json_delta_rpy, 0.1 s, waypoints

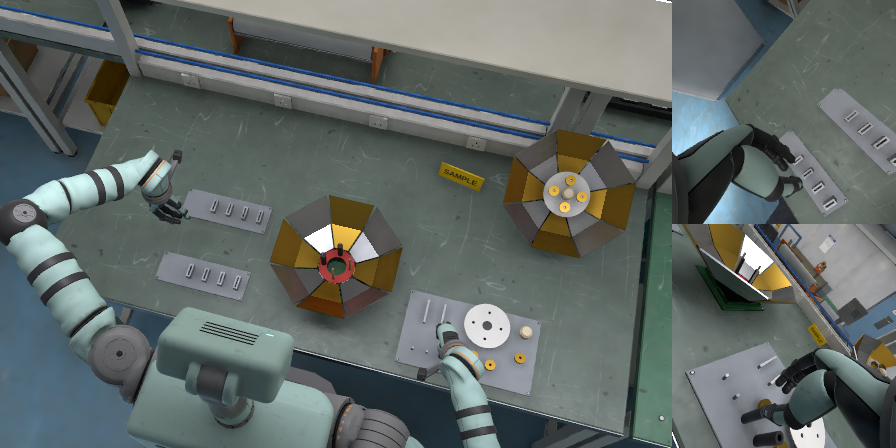R 326 -335 97, 0 0 -100, 96 27 0, 25, tips 12 21 105, 18 58 105, 3 58 106. L 428 320 217, -1 -59 -80, 15 -80 59, 16, tips 13 -25 105, 20 -54 105, 6 -54 106. Base. Camera -142 -235 1718, 39 12 -91, 27 -96 -1

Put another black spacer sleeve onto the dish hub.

{"right": {"position": {"x": -5.1, "y": -8.9, "z": -6.6}, "rotation": {"roll": -0.2, "pitch": 0.1, "yaw": -0.1}, "thumb": {"thumb_x": 0.2, "thumb_y": 0.5, "thumb_z": 0.0}, "index": {"index_x": 0.0, "index_y": -0.5, "index_z": 0.0}, "middle": {"middle_x": 0.0, "middle_y": -0.5, "middle_z": 0.0}}, "left": {"position": {"x": 0.7, "y": 0.9, "z": -0.2}, "rotation": {"roll": 0.1, "pitch": -0.2, "yaw": -0.1}, "grip": 0.21, "thumb": {"thumb_x": -0.8, "thumb_y": -0.5, "thumb_z": 0.1}, "index": {"index_x": 0.0, "index_y": 0.8, "index_z": 0.0}, "middle": {"middle_x": 0.0, "middle_y": 0.4, "middle_z": 0.0}}, "base": {"forward": -0.3, "left": 0.9, "turn_left": 0.1}}
